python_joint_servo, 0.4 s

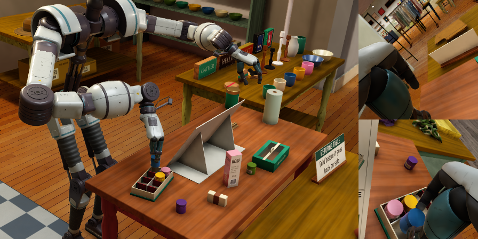R joints 88 49 -87 122 36 -102 112, 633 -197 102, 3 -2 -100, 75 -66 3, 19, tips 22 31 153, 23 84 154, 9 55 79. L joints 43 73 -22 121 32 -67 50, 690 471 253, 30 17 -94, -93 -16 -32, 29, tips 21 -24 153, 22 -92 155, 9 -54 93. Torso joints 509. Base. Camera 1599 -1420 1039, -52 73 -44, 80 60 6
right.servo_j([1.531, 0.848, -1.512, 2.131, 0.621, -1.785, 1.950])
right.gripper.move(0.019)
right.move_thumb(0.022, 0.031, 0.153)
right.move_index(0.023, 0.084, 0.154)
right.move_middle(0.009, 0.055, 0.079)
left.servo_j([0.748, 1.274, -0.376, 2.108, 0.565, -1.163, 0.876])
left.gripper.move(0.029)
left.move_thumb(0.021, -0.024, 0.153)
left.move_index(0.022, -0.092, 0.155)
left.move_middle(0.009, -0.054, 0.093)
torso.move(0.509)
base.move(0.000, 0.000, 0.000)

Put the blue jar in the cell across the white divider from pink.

right.servo_j([1.522, 0.847, -1.514, 2.126, 0.613, -1.780, 1.954])
right.gripper.move(0.003)
right.move_thumb(0.023, 0.041, 0.151)
right.move_index(0.024, 0.073, 0.152)
right.move_middle(0.009, 0.055, 0.078)
left.move_index(0.021, -0.092, 0.155)
left.move_middle(0.008, -0.055, 0.093)
